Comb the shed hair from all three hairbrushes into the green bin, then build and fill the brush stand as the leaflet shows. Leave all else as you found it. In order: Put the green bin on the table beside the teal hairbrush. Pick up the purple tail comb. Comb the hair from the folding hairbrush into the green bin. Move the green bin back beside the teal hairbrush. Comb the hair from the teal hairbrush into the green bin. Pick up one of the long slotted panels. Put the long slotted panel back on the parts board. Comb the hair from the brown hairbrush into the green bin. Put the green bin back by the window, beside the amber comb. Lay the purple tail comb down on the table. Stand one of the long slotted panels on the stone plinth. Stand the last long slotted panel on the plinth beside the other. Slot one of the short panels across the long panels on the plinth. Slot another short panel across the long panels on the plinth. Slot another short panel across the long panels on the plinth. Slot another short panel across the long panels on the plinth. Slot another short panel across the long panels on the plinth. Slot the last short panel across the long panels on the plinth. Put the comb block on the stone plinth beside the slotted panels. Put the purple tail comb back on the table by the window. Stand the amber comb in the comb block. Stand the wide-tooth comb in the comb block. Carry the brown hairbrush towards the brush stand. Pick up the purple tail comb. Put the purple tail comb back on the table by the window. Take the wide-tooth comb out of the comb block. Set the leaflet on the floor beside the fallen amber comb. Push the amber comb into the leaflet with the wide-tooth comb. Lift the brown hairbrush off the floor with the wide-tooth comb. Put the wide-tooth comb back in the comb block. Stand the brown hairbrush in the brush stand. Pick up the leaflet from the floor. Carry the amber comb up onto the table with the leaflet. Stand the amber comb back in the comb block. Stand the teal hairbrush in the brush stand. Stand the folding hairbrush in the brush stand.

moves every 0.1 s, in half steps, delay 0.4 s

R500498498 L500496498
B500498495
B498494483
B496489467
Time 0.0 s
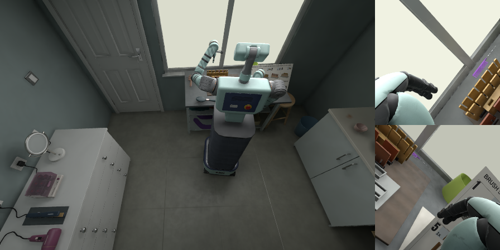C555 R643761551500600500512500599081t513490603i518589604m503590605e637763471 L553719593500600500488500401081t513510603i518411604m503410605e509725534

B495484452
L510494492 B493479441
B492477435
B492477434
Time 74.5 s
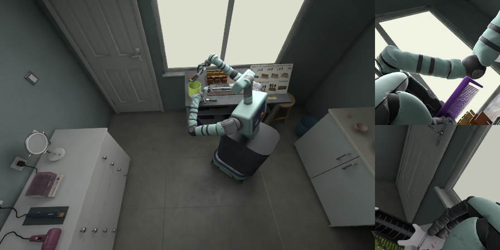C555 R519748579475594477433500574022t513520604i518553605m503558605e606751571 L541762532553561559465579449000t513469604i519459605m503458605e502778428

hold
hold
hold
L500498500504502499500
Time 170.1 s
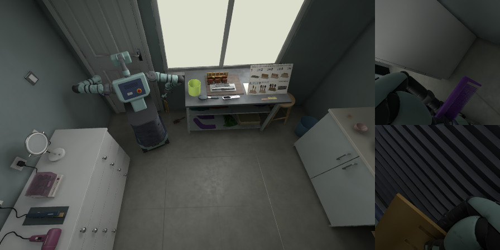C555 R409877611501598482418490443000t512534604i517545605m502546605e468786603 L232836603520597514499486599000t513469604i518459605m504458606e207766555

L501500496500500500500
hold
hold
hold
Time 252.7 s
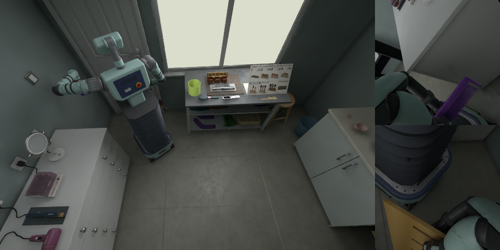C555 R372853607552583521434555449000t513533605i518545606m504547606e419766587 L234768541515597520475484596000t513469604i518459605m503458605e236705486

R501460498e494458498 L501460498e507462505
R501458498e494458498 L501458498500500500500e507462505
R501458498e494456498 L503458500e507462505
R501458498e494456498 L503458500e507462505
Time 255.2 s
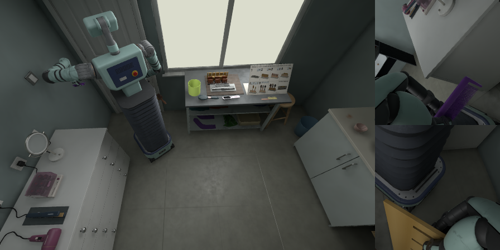C555 R372824606553583521434555449000t513533605i518545606m504547606e416733585 L234740541516597520475484596000t513469604i518459605m503458605e240676488

R508446506500526500500
R511436505498530499500
R514432508498532499500
R516430509500534500500
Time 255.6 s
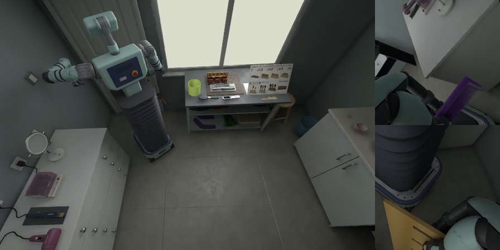C555 R373820607554582517430555454000t513533605i518545606m504547606e419733585 L234740541516597520475484596000t513469604i518459605m503458605e240676488

R515428510501536498500
R518428510500536497500m500493497
R519428511498536499500
R522428510498534499500
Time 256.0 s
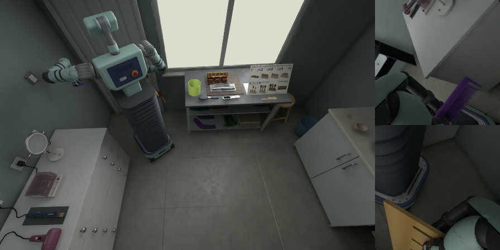C555 R375806608556583504421555471000t513533605i518545606m504547606e428731586 L234740541516597520475484596000t513469604i518459605m503458605e240676488

R525430510500534500500
R526432511500536500500
R530436516498536499500
R534440521500534497500e535472510
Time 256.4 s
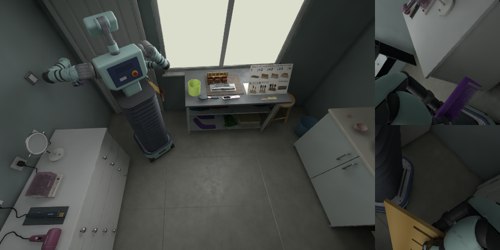C555 R379791610555583489417555493000t513533605i518545606m504546606e437727587 L234740541516597520475484596000t513469604i518459605m503458605e240676488

R539446525500534497500e534472507
R541452529498534499500
R544456531498534499500
R546458532500534500500
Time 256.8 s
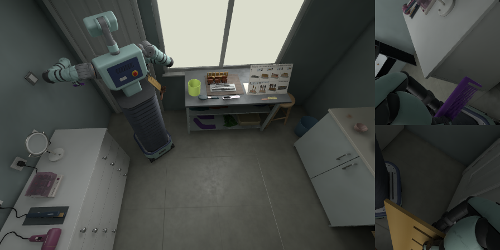C555 R385777613550583475418555516000t513533605i518545606m504546606e446721589 L235740541516597520475484596000t513469604i518459605m503458605e240676488

R549460532500534500500
R550460533501534498500e533468499
R551460531500534497500
R553460529498534499500
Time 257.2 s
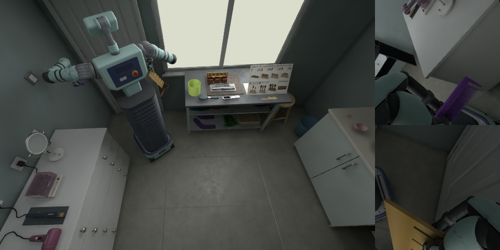C555 R394767619542583462425555536000t513533605i518545606m504546606e455714591 L235740541516597520475484596000t513469604i518459605m503458605e240676488

R553460529500534500500
R554460528500534500500 Lt501488496i499506498
R556460525500534497500e528466488
R556460525500534497500
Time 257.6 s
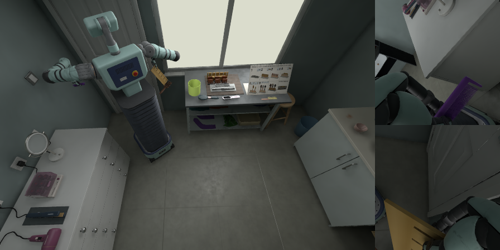C555 R404758626530582452437555555000t513533605i518545606m504546606e463706590 L235740541515597520475484596000t513469604i518459605m503458605e240676488

R557460523500534500500
R558458521500534500500
R559460520500534497500
R561460518500534497500
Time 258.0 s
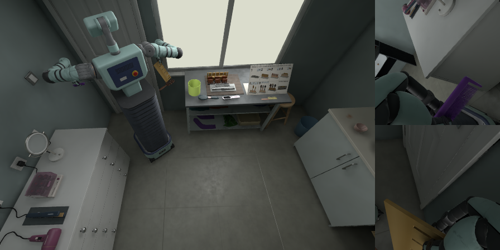C555 R416750632517582446453555569000t513533605i518545606m504546606e470698588 L235740541515597520475484596000t513469604i518459605m503458605e240676488

R562464516500530500500e518478481
R566470514500526500500
R571478513498522499500
R574486513498516499500
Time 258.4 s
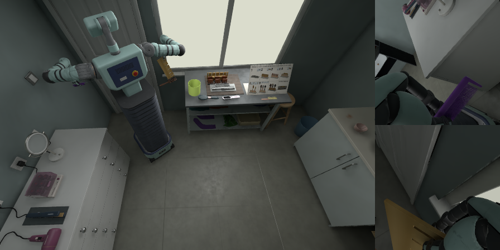C555 R428742637502583444473555579000t513533605i518545606m504546606e476689584 L235740541515597520475484596000t513469604i518458605m503458605e240676488

R578494511500510497500
R582500508501506498500
R583502507e501510491
R583504507e498512496
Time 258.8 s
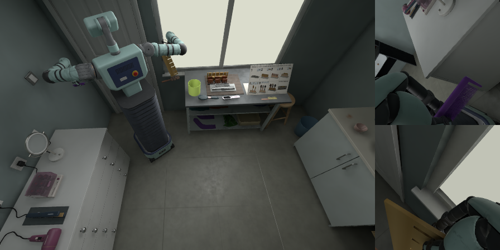C555 R441737641492582444487555583000t513533605i518545606m504546606e480685579 L235740541515597520475484596000t513469604i518458605m503458605e240676488

R585506508500500497500e495510504
R585506508500502497500
R581504506
R576504507
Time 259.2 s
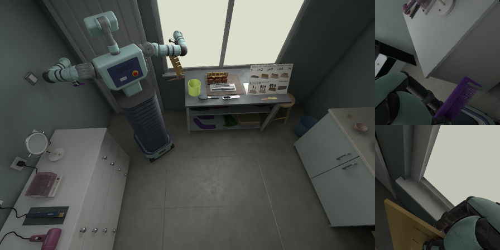C555 R461737644488583445492555583000t513533605i518545606m504546606e481685576 L235740541515597520475484596000t513469604i518459605m503458605e240676488

R564502506500500497500
R553502505
R538500502501500498500
R522498500
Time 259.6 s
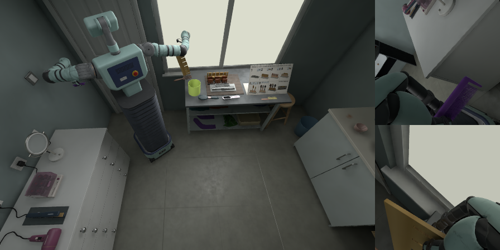C555 R479739646487582445493555583000t513533605i518545606m504546606e480687578 L235740541515597520475484596000t513469604i518458605m503458605e240676488

R510496500
hold
hold
R498496496498500499500
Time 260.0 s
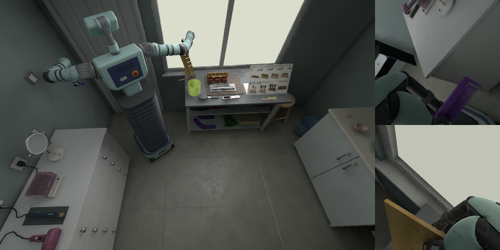C555 R490741647487582445494555583000t513533605i518545606m504546606e478687582 L235740541515597520475484596000t513469604i518458605m503458605e240676488

hold
R500494497
hold
hold
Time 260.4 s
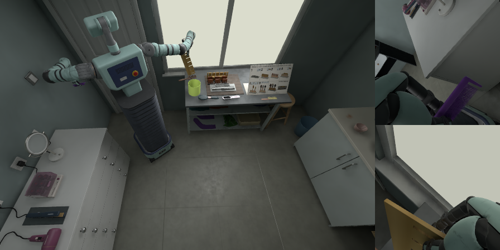C555 R491741647488583445494555583000t513533605i518545606m504546606e478687583 L235740541515597520475484596000t513469604i518459605m503458605e240676488

hold
hold
hold
hold
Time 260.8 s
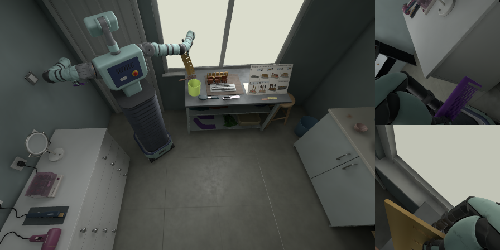C555 R491741647488582445494555583000t513533605i518545606m504546606e478687583 L235740541515597520475484596000t513469604i518459605m503458605e240676488

hold
hold
hold
hold
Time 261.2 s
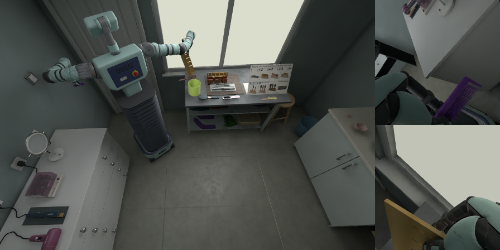C555 R491741647488582445494555583000t513533605i518545606m504546606e478687583 L235740541515597520475484596000t513469604i518459605m503458605e240676488

hold
R500500497
R500506497
R500514497
R500518497
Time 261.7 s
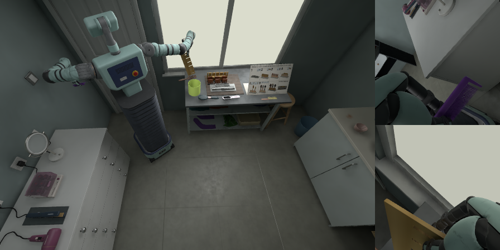C555 R491741647488582445494555583000t513533605i518545606m504546606e478687583 L235740541515597520475484596000t513469604i518459605m503458605e240676488

R500520497
R500518497
R500514497
R500510497
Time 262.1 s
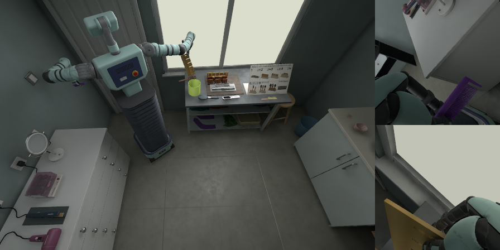C555 R491744647488582444494555583000t513533605i518545606m504546606e477688583 L235740541515597520475484596000t513469604i518459605m503458605e240676488

R500504497
R500500497
R500498497
hold
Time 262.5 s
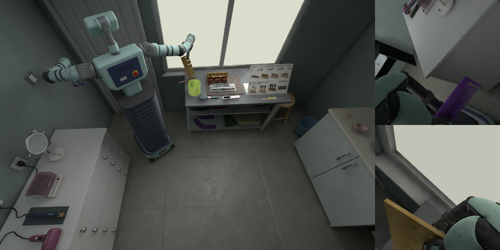C555 R491748647488582444494555583000t513533605i518545606m504546606e476690584 L235740541515597520475484596000t513469604i518459605m503458605e240676488

hold
hold
hold
R499494494
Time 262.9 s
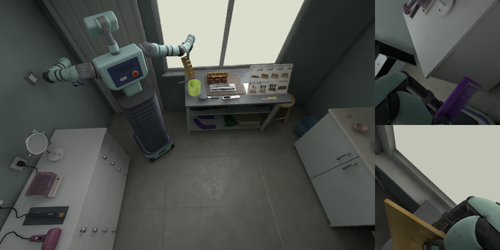C555 R491749647488582445494555583000t513533605i518545606m504546606e475691584 L235740541515597520475484596000t513469604i518459605m503458605e240676488

hold
R498494496
hold
hold
hold
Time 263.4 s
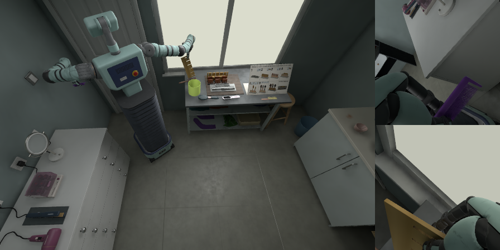C555 R491749647488582445494555583000t513533605i518545606m504546606e475691584 L235740541515597520475484596000t513469604i518458605m503458605e240676488

Ri499489495m500492496
hold
hold
hold
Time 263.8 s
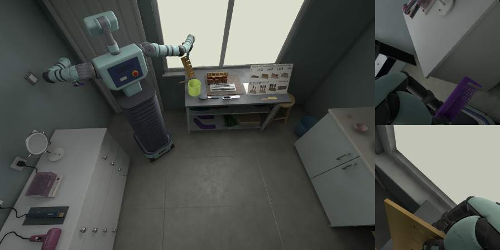C555 R490749647488582445494555583000t513533605i518545606m504546606e475691584 L235740541515597520475484596000t513469604i518459605m503458605e240676488

hold
hold
hold
R500496493502500501500
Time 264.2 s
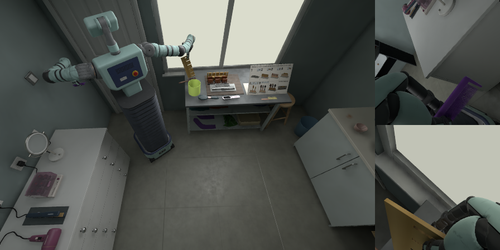C555 R490749647488582445494555583000t513533605i519545605m503546605e475691584 L235740541515597520475484596000t513469604i518459605m503458605e240676488

R500496490504500501500
R501496488507500500500
R501496488509502501500
R500496483512502501500
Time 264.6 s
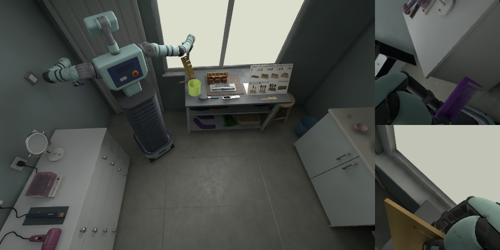C555 R490749647488582445494555583000t513533605i519545605m503546605e475691584 L235740541515597520475484596000t513469604i518458605m503458605e240676488

R500494476514500500500
R501492474514500500500
R501490471516500501500
R502490470518500503500
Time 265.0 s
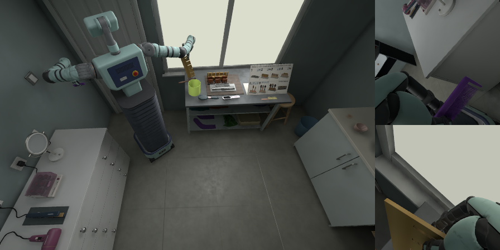C555 R491749645487586450494550587000t513533605i519545605m503546605e477692579 L235740541515597520475484596000t513469604i518458605m503458605e240676488

R502490470518502503500
R501490471518502503500
R501490471517500500500 L498498499
R501490474516500501500
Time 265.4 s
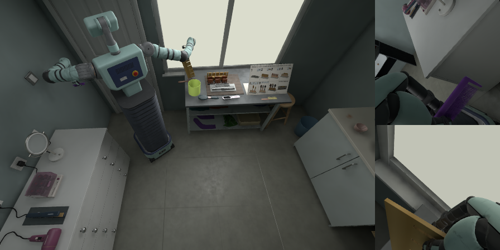C555 R491749640487591461494538592000t513533605i519545605m503546605e481694568 L235740541515597520475484596000t513469604i518459605m503458605e240676488

R500488478513502502500
R500486486509502501500
R500484490504500501500
R500482493504500501500
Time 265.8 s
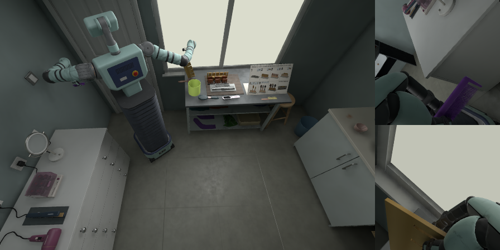C555 R491747635486596474495526597000t513533605i519545605m503546605e482697555 L235740541515597520475484596000t513469604i518458605m503458605e240676488

R502480497
R506468499502500504500
R508456499501500506500
R511456498499500504500
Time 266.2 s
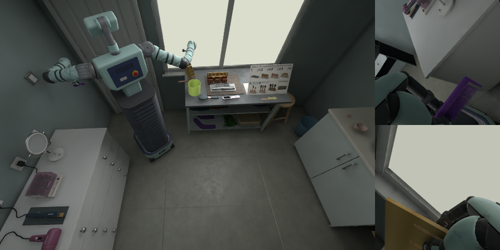C555 R491745632485597480495519598000t513534605i519546605m503546605e482698548 L235740541515597520475484596000t513469604i518459605m503458605e240676488

R508462499499500504500
R503478500
R501490498
hold
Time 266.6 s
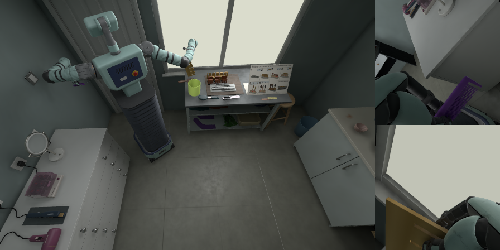C555 R493738632483597482495518598000t513534605i519546605m503546605e483695547 L235740541515597520475484596000t513469604i518459605m503458605e240676488

hold
hold
hold
R500498500
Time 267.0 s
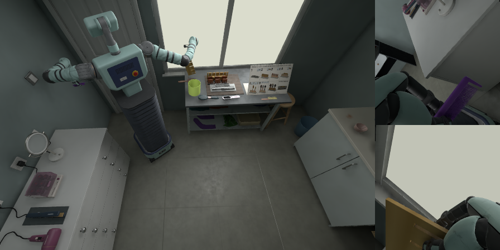C555 R494734632481596482495518598000t513534605i519546605m503546605e485692548 L235740541515597520475484596000t513469604i518459605m503458605e240676488

hold
hold
hold
B498496500
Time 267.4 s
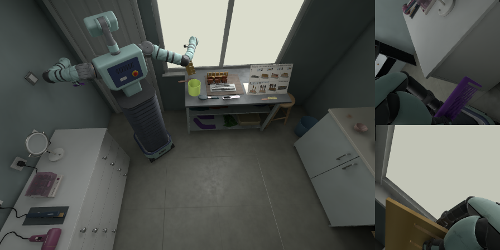C555 R494734632481596482495518598000t513534605i519546605m503546605e485692548 L235740541515597520475484596000t513469604i518459605m503458605e240676488

B494486500
B489472500
B484460500
L519488504499500502500 B481453500
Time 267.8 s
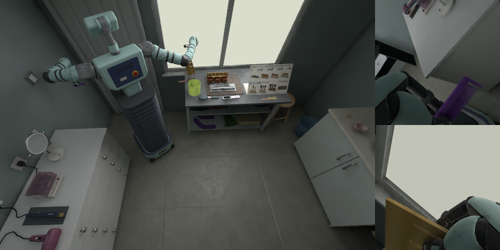C555 R494734632481596482495518598000t513534605i519546605m503546605e484692548 L235740541515597520475484596000t513469604i518459605m503458605e240676488

B480450500
B482453500
B485462500
B490475500
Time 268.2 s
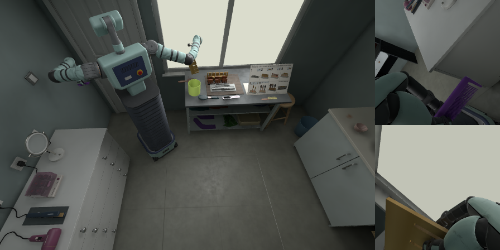C555 R507733636482597482495518598000t513534605i519546605m503546605e496692552 L248741545516597520475484596000t513469604i518458605m503458605e252675491

B495489500
Ri498488495
hold
hold
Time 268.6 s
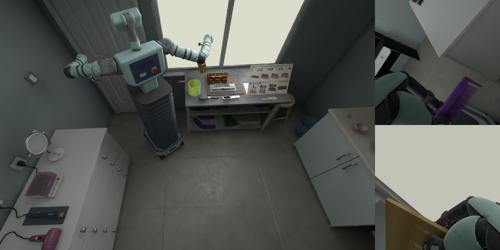C555 R530736642480596481495518598000t513534605i519546605m503546605e517692557 L270739551515597520475484596000t513469604i518459605m503458605e272676497

L508494506
hold
hold
hold
